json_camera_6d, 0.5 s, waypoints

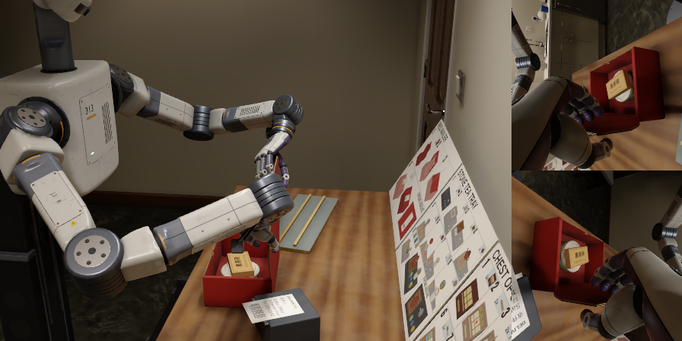R 22 159 1263, 41 62 67, -72 -23 66, 34, tips 15 24 124, 21 72 125, 4 74 125, -13 74 122, -28 76 110. L 58 39 1579, 31 94 -16, 85 -20 49, 33, tips 15 -24 124, 21 -72 125, 4 -73 125, -12 -74 122, -27 -76 109. Base. Camera 786, -2 -94 -35
{"right": {"position": [0.022, 0.159, 1.263], "rotation": [-0.560, 0.748, -0.356, -0.720, -0.228, 0.655], "gripper": 0.034, "thumb": [0.015, 0.024, 0.124], "index": [0.021, 0.072, 0.125], "middle": [0.004, 0.074, 0.125], "ring": [-0.013, 0.074, 0.122], "little": [-0.028, 0.076, 0.110]}, "left": {"position": [0.058, 0.039, 1.579], "rotation": [-0.425, 0.292, 0.857, 0.849, -0.198, 0.489], "gripper": 0.033, "thumb": [0.015, -0.024, 0.124], "index": [0.021, -0.072, 0.125], "middle": [0.004, -0.073, 0.125], "ring": [-0.012, -0.074, 0.122], "little": [-0.027, -0.076, 0.109]}, "base": [0.000, 0.000, 0.000]}

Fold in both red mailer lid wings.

{"right": {"position": [0.023, 0.166, 1.273], "rotation": [-0.560, 0.749, -0.355, -0.720, -0.227, 0.656], "gripper": 0.036, "thumb": [0.015, 0.024, 0.125], "index": [0.021, 0.072, 0.125], "middle": [0.004, 0.071, 0.125], "ring": [-0.013, 0.071, 0.122], "little": [-0.028, 0.074, 0.110]}, "left": {"position": [0.058, 0.052, 1.576], "rotation": [-0.422, 0.291, 0.859, 0.849, -0.206, 0.487], "gripper": 0.036, "thumb": [0.015, -0.023, 0.124], "index": [0.021, -0.071, 0.125], "middle": [0.004, -0.071, 0.125], "ring": [-0.012, -0.072, 0.122], "little": [-0.027, -0.074, 0.109]}, "base": [0.000, 0.000, 0.000]}
